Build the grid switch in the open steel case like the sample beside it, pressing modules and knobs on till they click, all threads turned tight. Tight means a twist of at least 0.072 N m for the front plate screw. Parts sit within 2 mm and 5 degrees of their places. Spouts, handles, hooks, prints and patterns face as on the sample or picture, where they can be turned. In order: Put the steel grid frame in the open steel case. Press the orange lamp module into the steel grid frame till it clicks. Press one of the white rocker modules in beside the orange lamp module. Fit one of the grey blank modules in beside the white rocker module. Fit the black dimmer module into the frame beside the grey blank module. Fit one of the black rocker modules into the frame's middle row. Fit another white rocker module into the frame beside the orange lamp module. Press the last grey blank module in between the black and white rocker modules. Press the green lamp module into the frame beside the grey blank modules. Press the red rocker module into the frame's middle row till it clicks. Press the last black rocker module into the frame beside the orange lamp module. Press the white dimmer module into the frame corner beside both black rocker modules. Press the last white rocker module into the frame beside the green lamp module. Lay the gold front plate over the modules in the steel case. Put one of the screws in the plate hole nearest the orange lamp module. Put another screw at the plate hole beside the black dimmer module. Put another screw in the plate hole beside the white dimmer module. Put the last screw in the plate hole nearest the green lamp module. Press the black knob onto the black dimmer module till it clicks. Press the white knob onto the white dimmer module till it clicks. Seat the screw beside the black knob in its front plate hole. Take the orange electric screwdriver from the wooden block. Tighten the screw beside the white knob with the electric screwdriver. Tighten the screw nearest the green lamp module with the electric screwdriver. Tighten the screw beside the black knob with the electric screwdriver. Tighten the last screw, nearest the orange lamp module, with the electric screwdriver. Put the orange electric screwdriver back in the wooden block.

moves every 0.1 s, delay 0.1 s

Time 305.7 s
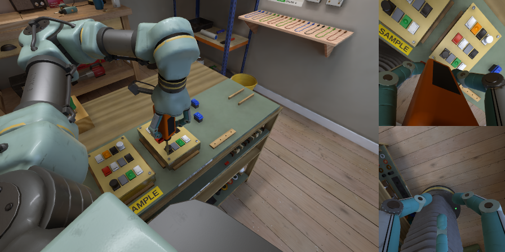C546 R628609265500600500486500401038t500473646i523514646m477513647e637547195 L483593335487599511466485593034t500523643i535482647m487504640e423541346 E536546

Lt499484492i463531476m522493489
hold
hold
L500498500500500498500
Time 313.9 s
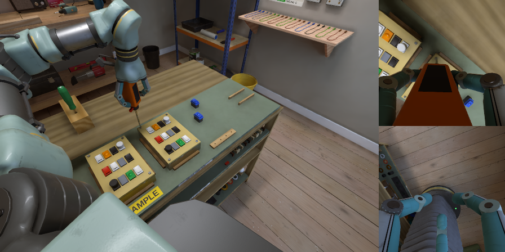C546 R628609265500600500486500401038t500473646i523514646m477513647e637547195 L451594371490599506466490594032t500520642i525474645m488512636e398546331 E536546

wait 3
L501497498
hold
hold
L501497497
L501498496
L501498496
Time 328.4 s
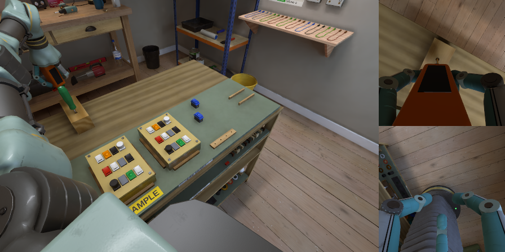C546 R628609265500600500486500401038t500473646i523514646m477513647e637547194 L367598405487598514485485598033t500520642i524474645m488514635e398547330 E536546

L498505503t500498499i477521490m508488500
L499510502502500501500t500499500i479520491m507487501
L500515500t499500500i480520492m508489500
L500519499i481519492
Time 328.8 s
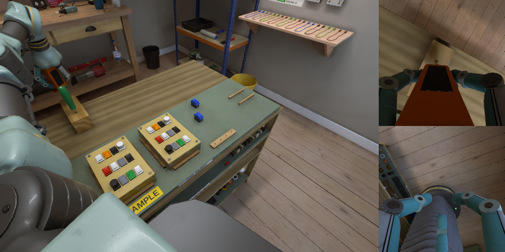C546 R628609265500600500486500401038t500473646i523514646m477513647e637547195 L367601406486598515485483597034t500522643i525474646m485510637e398549331 E536546

L500519498t499500500i481518492m508492499
L501518498i481517492
L501516498i481516492m507492499
L501514499t499500500i481514493
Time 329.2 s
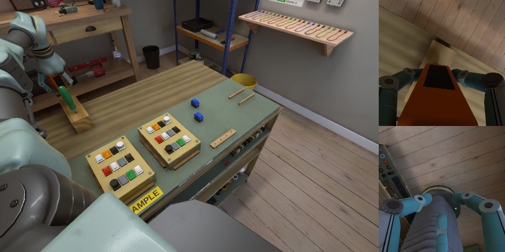C546 R628609265500600500486500401038t500473646i523514646m477513647e637547195 L366607406485598515485482597035t500523643i526475646m486510637e397551330 E536546

L501510499i481513493
Li481512493m506492500
hold
hold
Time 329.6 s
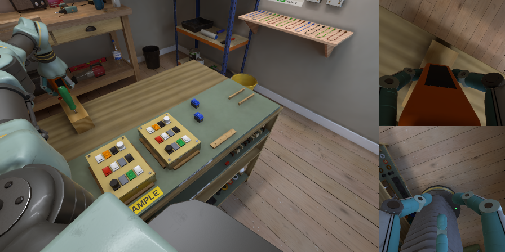C546 R628609265500600500486500401038t500473646i523514646m477513647e637547195 L366610406485598515485483597035t500524643i526475646m486510637e397552330 E536546

Li482511494m506493500
hold
L502499498
L502501498i482510494m506494500
L502503498i486508496m504496500
Li495503499m501498500
Lt500501500i501500500m499499500
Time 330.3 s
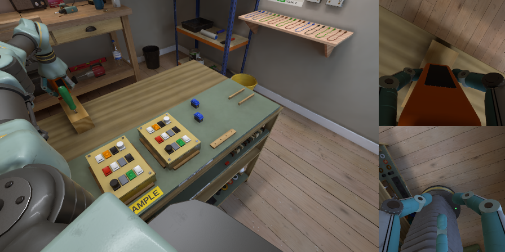C546 R628609265500600500486500401038t500473646i523514646m477513647e637547195 L366611406485598515486482597036t500524643i526475646m486512637e397552330 E536546

Lt500502500i502499500m498498501
Lt500503500i502498500m497497501
Lt500504500i502498500m496496501
Lt500513502i510498500m479481507
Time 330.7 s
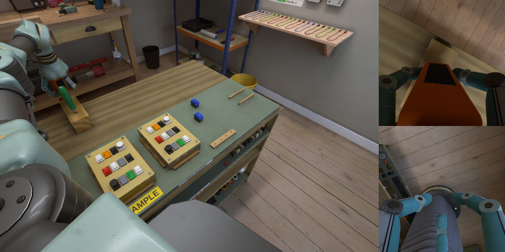C546 R628609265500600500486500401038t500473646i523514646m477513647e637547195 L367611406485598516485482597042t500527643i530473646m483510637e397552330 E536546

Lt500513503i511501500m475472508
Lt500510502i507503500m473470506
Lt500505501i501505500m492484503
Li497504500m502494501
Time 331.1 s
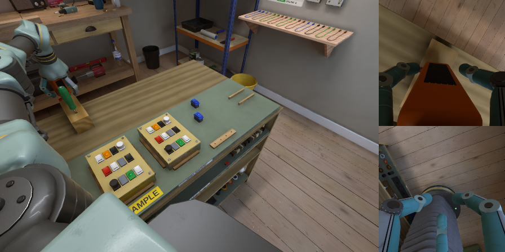C546 R628609265500600500486500401038t500473646i523514646m477513647e637547195 L366611406486598516485482597073t500540646i539476647m457480646e397552330 E536546

Lm506500501
hold
hold
Li500501500m501500500
hold
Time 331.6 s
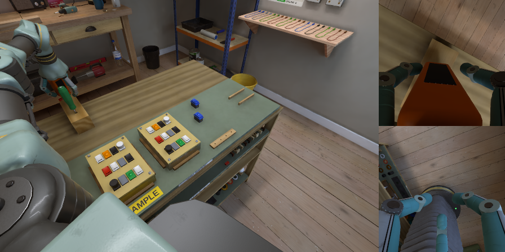C546 R628609265500600500486500401038t500473646i523514646m477513647e637547195 L366611406485598516485482597068t500541646i536479647m463479646e397552330 E536546

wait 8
L500493498
L500484498
L500472498501500500500
L501460498502500501500
L502450497503500502500
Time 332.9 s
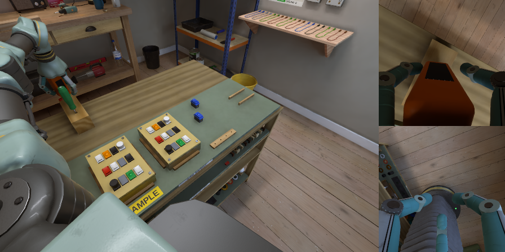C546 R628609265500600500486500401038t500473646i523514646m477513647e637547195 L366608406485598516485482597068t500541646i536479647m463479646e397551330 E536546

L502442497504500502500
L503439494504499502500
L506439491504499502500
L513448483503500502500
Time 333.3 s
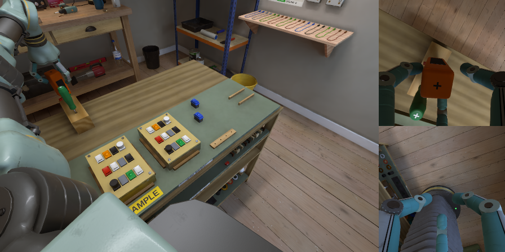C546 R628609265500600500486500401038t500473646i523514646m477513647e637547195 L367591406484597520485478596068t500541646i536479647m463479646e394546327 E536546

L522461472
L526476466
L525486468
L521491473
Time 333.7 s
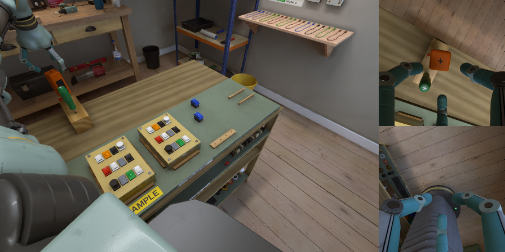C546 R628609265500600500486500401038t500473646i523514646m477513647e637547195 L373579399482596522486476596068t500541646i536479647m463479646e387549320 E536546

L516494481
L510495488
L505497493
hold
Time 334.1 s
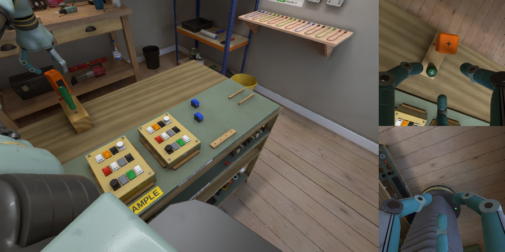C546 R628609265500600500486500401038t500473646i523514646m477513647e637547195 L377578394482596522486475596068t500541646i536479647m463479646e385551317 E536546

hold
hold
hold
hold
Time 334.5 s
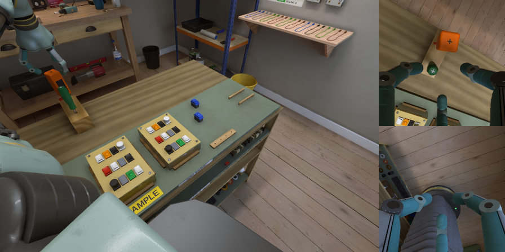C546 R628609265500600500486500401038t500473646i523514646m477513647e637547195 L378578393482596522486476596068t500541646i536479647m463479646e385551317 E536546

hold
hold
hold
hold
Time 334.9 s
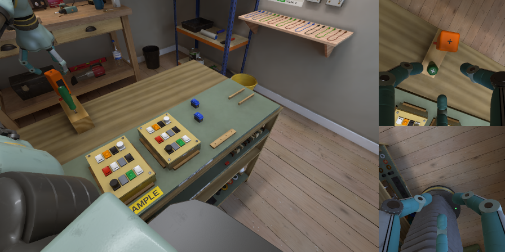C546 R628609265500600500486500401038t500473646i523514646m477513647e637547195 L378578393482596522486476596068t500541646i536479647m463479646e385551317 E536546

hold
hold
hold
hold
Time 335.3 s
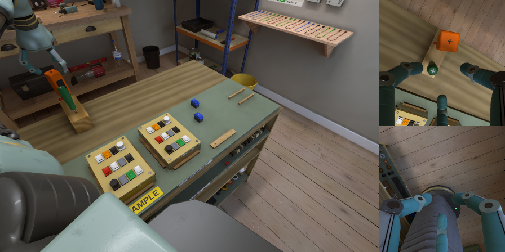C546 R628609265500600500486500401038t500473646i523514646m477513647e637547195 L378578393482596521486476596068t500541646i536479647m463479646e385551317 E536546

done
